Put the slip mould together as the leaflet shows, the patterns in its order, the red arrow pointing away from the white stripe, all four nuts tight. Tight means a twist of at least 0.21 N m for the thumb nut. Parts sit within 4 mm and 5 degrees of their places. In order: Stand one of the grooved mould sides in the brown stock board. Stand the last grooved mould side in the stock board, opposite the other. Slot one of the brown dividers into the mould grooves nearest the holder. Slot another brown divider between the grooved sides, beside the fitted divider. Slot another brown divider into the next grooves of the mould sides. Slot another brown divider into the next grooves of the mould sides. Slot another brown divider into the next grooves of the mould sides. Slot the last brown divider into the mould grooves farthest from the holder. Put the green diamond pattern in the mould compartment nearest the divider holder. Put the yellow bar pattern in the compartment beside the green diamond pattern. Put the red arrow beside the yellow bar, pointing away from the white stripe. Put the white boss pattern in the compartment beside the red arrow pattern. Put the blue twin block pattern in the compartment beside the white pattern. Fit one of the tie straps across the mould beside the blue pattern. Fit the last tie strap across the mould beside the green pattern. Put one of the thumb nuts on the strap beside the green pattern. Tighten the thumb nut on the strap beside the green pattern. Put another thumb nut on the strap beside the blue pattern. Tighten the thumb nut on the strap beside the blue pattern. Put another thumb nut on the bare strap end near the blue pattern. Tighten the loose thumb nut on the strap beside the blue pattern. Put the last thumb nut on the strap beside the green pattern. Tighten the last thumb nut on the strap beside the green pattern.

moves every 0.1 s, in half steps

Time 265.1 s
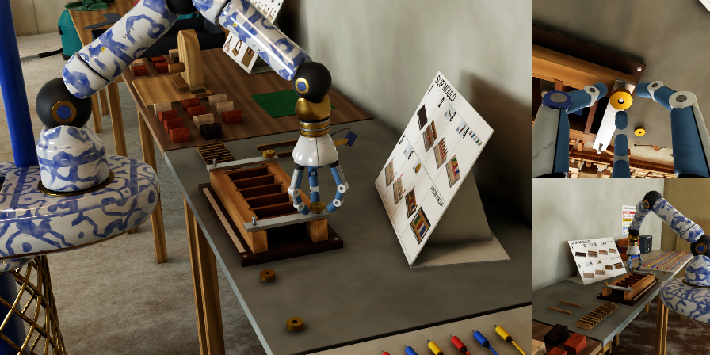C522 R515672642500600500509500400043t500471646i525514646m475515647e454568679

R500500500502378500500
R500500500502378500500
R500498500502378500500
R500500500500378500500
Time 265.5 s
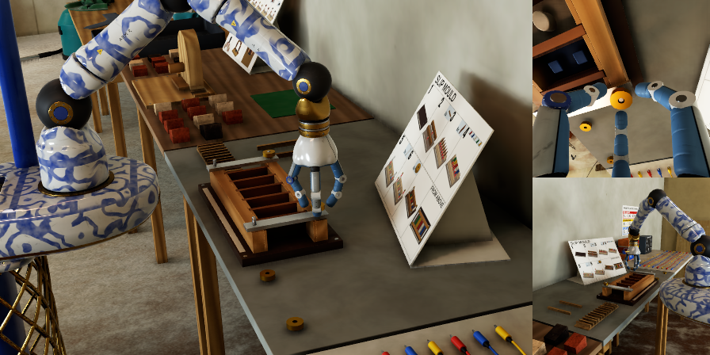C522 R515672642500600500589500454043t500471646i525514646m475515647e452566672

R500500500500378500500
R500500500502378500500
R500500500502378500500
R500500500500380500500
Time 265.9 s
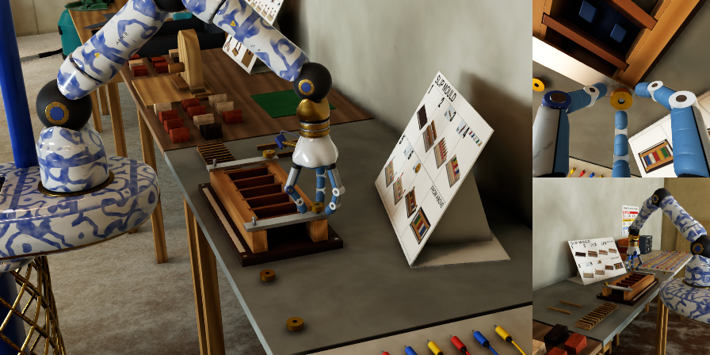C522 R515672642500600500592500540043t500471646i525514646m475515647e451564664

R500498500500378500500
R500498500502378500500
R500500500502380500500
R500500500500378500500e496500475
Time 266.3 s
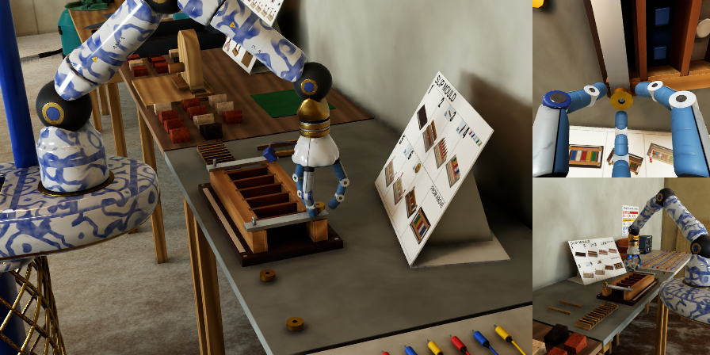C522 R515671642500600500537500593043t500471646i525514646m475515647e449563657

R500500500500378500500
R500500502500378500500
R500500500502378500500
R500500500502378500500
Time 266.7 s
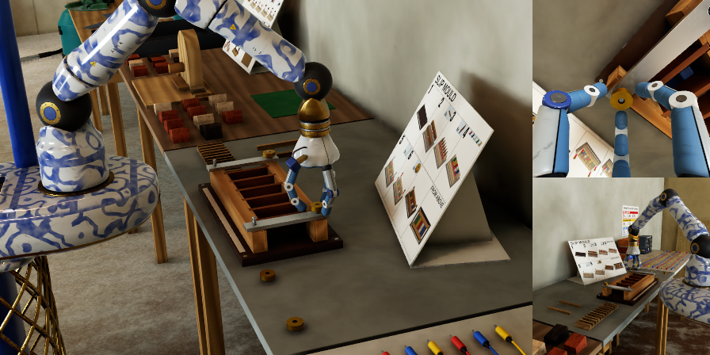C522 R515672642500600500441500581043t500471646i525514646m475515647e448564651

R500500500500386500500
R500500500500428500500
hold
R500500500500496500500
